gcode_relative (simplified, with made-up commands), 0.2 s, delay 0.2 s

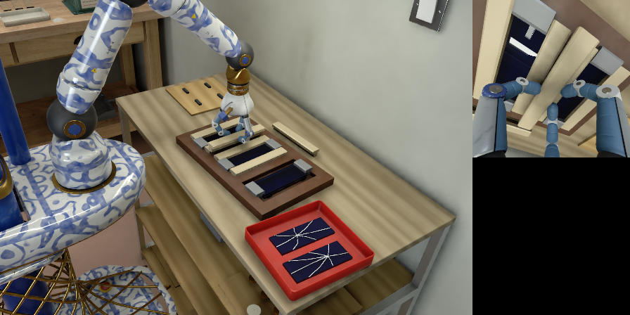R 478 -89 894, -1 1 -100, -1 100 1, 32, tips 0 -26 134, 19 14 132, -19 14 132. Base. Camera -147 -930 1592, 48 64 -59, 81 -58 3

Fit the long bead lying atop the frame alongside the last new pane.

G91 G1 X1.5 Y-46.9 Z10.8 A0.4 B0.0 C0.6 S17.5
